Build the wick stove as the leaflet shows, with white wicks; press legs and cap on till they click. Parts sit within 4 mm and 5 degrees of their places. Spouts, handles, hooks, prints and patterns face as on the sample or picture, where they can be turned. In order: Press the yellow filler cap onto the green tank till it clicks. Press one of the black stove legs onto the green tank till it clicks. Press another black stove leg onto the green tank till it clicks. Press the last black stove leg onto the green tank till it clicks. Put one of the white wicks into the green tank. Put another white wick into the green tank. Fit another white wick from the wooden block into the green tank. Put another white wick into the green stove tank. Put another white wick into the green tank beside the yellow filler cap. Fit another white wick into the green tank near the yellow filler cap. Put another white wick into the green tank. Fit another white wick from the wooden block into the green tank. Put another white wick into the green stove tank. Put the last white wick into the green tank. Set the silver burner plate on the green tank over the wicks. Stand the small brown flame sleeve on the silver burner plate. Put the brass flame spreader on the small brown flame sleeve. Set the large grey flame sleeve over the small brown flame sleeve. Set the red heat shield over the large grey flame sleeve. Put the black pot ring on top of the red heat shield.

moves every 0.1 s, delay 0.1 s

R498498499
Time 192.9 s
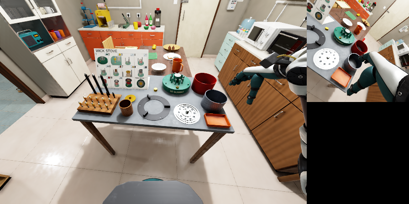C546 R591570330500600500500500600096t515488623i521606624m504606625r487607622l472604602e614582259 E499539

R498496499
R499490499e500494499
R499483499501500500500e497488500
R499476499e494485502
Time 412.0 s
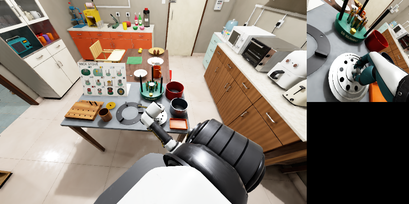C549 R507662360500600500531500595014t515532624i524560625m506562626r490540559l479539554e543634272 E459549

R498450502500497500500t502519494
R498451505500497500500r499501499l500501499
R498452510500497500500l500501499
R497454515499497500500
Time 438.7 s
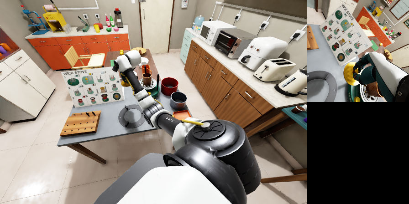C549 R456613399500600500434500575007t515534624i524556626m506555625r490543556l478542551e503605320 E459549

R536476537501509500500
R535476539501510500500
R533479540501512500500
R532483541501515500500
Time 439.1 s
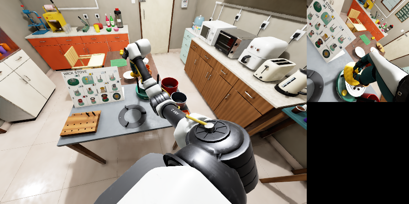C549 R471604414500600500445500583007t514534624i524556626m506556625r490543556l478542551e510595330 E459549

R530493539500514499500
R527507535500510499500
R522523527501507500500
R515535517501505500500
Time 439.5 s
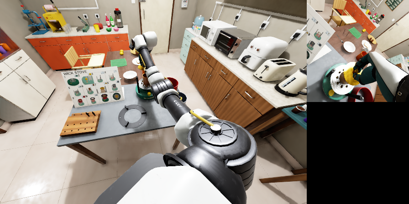C549 R484602430500600499461501592007t514534624i524556626m506556625r490543556l478542551e511583337 E459549

R508539508
R503533502501502499500
R500521499
R499508498
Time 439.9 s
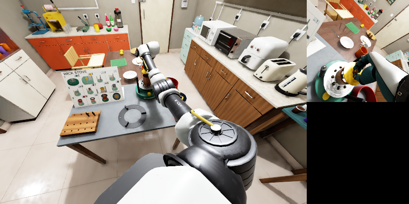C549 R488617436500600500465500594007t514534624i524556626m506556625r490543556l478542551e513584336 E459549

Rt503511497i498491497
hold
hold
R500502497501500501500
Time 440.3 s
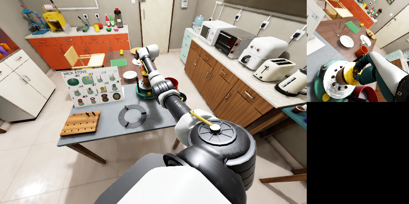C549 R488619436501600500466500594007t515534624i524556626m506556625r490543556l478542551e513585336 E459549

R500506497502500502500
R500507497
R500506498
R500506498
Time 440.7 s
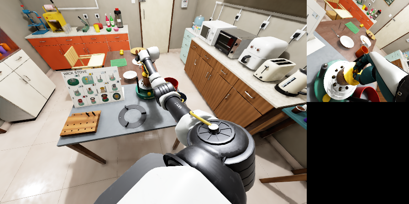C549 R488622436499600502466498594007t515534624i524556626m506555625r490543556l478542551e514588335 E459549

R500506498
hold
hold
R500499497
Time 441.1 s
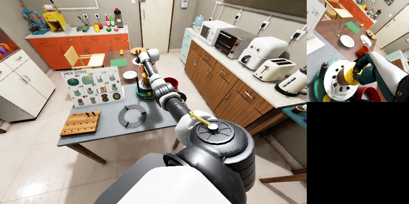C549 R488624436499600502466498594007t515534624i524556626m506555625r490543556l478542551e514588335 E459549

hold
Rt503512496i498490496m500498499
R500498498t501506498i499495498m500499499
R500496498t500500501i499500500m500499500
Rt500498500i500503500m500502500
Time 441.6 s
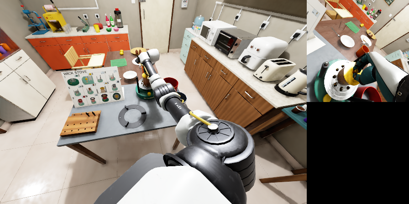C549 R488624436499600502466498594008t515533624i524556626m506556625r490543556l478542551e514588335 E459549

Rt500496500i500504500m500504500
R500496498t500491499i500512499m500512500r500499502l500499502
Rm500511500r500496503l500499504
Rt500497500i500507500m500507500r500499505l500499503
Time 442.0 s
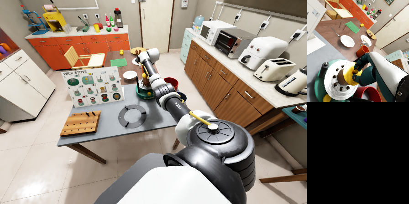C549 R488624436499600502466498594022t514527624i524564625m506563625r490543557l478541552e514588335 E459549

Ri500501500r500499503l501499505
Rr500501505
Rl501499504
hold
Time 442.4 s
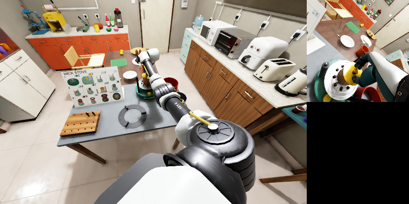C549 R488624436499600502466498594027t515526624i524568625m506567625r490541562l479540557e514588335 E459549

R500497498r500500502
R500491498
R500484498
R500481498r500499501
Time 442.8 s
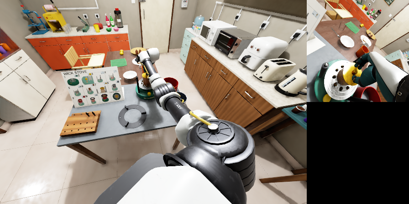C549 R488622436499600502466498594027t515526624i524568625m506567625r490541565l479539559e514588335 E459549

R500483498
R500488498
hold
hold
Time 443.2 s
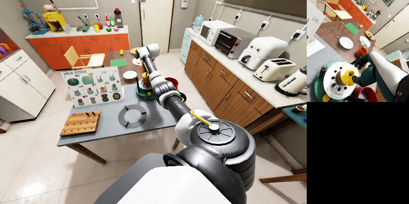C549 R488617436499600502466498594027t515526624i524568625m506567625r490540566l479539559e514586336 E459549

hold
Rt500499500i500501500
Rt500491501i500511502m500506501r500499505l500499501
Rt500478502i499522503m500519503r499501525l501498515
Rt500468499i497532499m499531501r496527551l499509538
Rt501471497i497525497m498531499r497558550l493541547
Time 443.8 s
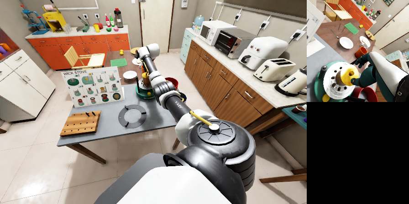C549 R488617436499600502466498594055t514512626i524584628m506579627r490538581l480536568e514586336 E459549

Ri498516496m498521497r498559530l491562529
Rm499510498r501537507l494552507
Rr501518498l498527495
Rr500510498l501509496
